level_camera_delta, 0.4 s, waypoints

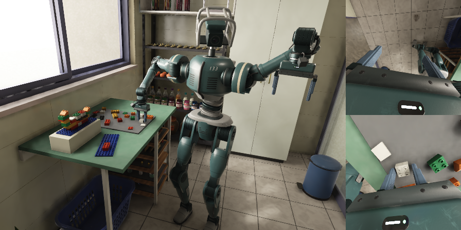R -201 650 1512, 1 100 0, -91 1 41, 44. L 461 229 827, 0 100 0, -83 0 56, 110. Base. Camera 679, 1 37 93, 100 -4 0

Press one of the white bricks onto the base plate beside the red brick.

R500500500500501500476 L500500500
